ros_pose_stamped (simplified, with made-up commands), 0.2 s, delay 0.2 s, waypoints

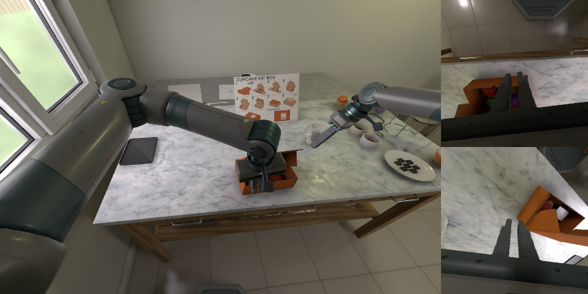R 666 -410 1070, 5 38 -92, -54 79 29, 14. L 445 -127 1069, 11 -13 -99, -16 98 -14, 14. Base. Camera 138 -3 1576, 71 1 -71, 1 -100 0
right_pose: {position: {x: 0.6655, y: -0.4096, z: 1.0698}, orientation: {x: -0.271, y: 0.943, z: 0.178, w: 0.079}}
right_gripper: {position: 0.0140}
left_pose: {position: {x: 0.4451, y: -0.1265, z: 1.0689}, orientation: {x: -0.084, y: 0.993, z: -0.068, w: 0.050}}
left_gripper: {position: 0.0140}
base: {forward: 0.0000, left: 0.0000, turn_left: 0.000}

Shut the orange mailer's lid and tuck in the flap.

right_pose: {position: {x: 0.7045, y: -0.3263, z: 1.0640}, orientation: {x: -0.317, y: 0.925, z: 0.207, w: -0.014}}
right_gripper: {position: 0.0944}
left_pose: {position: {x: 0.4435, y: -0.1913, z: 1.0511}, orientation: {x: -0.097, y: 0.988, z: -0.097, w: -0.063}}
base: {forward: 0.0004, left: 0.0001, turn_left: 0.000}
